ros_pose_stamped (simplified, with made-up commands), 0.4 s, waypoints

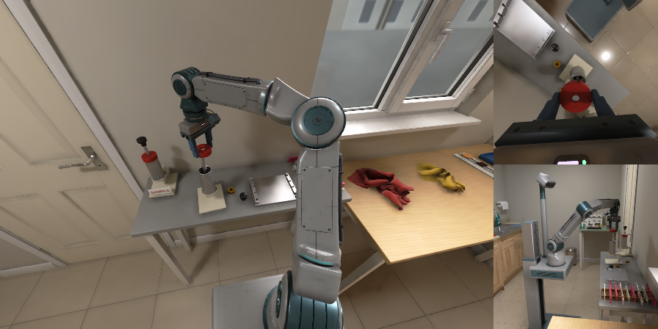R 527 213 310, 0 0 -100, -74 67 0, 59. Base. Camera 7 137 684, 74 -12 -67, -16 -99 0
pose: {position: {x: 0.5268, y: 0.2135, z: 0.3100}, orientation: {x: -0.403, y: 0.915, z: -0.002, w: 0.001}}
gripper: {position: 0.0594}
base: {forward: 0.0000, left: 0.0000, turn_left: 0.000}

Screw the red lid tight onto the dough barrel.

pose: {position: {x: 0.5270, y: 0.2235, z: 0.3033}, orientation: {x: -0.403, y: 0.915, z: -0.002, w: 0.002}}
gripper: {position: 0.0494}
base: {forward: 0.0000, left: 0.0000, turn_left: 0.001}
